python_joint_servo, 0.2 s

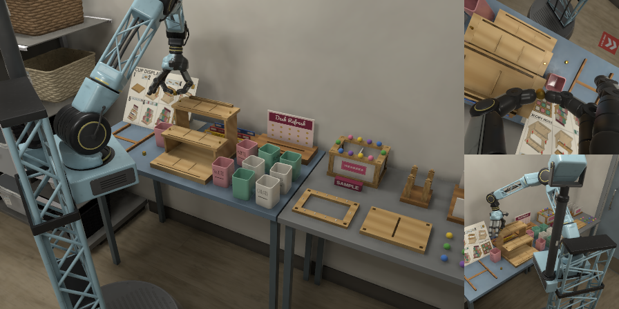R joints -11 42 42 94 -25 71 -81, 545 400 274, -23 -17 -96, -77 64 7, 14, tips 0 -21 158, 30 105 171, 0 16 160, -30 106 171. Torso joints 598. Base. Camera -137 -1249 1020, 43 74 -52, 85 -52 -3
arm.servo_j([-0.188, 0.737, 0.727, 1.646, -0.433, 1.240, -1.406])
arm.gripper.move(0.014)
arm.move_thumb(0.000, -0.021, 0.158)
arm.move_index(0.030, 0.105, 0.171)
arm.move_middle(0.000, 0.016, 0.160)
arm.move_ring(-0.030, 0.106, 0.171)
torso.move(0.598)
base.move(0.000, 0.000, 0.000)

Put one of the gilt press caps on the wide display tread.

arm.servo_j([-0.193, 0.767, 0.707, 1.589, -0.421, 1.255, -1.381])
arm.gripper.move(0.000)
arm.move_thumb(0.000, -0.019, 0.157)
arm.move_middle(0.000, 0.013, 0.159)
